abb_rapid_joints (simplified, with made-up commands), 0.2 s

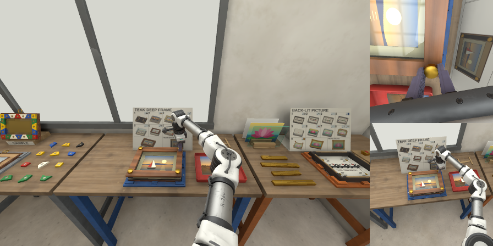R joints 28 87 -85 63 85 -94 -71, 888 41 69, 0 0 -100, 96 28 0, 25. Torso joints 669. Base. Camera 260 1 623, 86 1 -51, 1 -100 0
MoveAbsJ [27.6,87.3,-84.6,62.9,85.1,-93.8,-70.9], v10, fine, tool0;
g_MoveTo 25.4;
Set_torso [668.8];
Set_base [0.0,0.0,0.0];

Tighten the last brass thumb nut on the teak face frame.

MoveAbsJ [27.4,86.9,-84.1,62.5,84.6,-94.1,-40.1], v10, fine, tool0;
g_MoveTo 16.7;
Set_torso [669.7];
Set_base [0.1,-0.2,0.0];
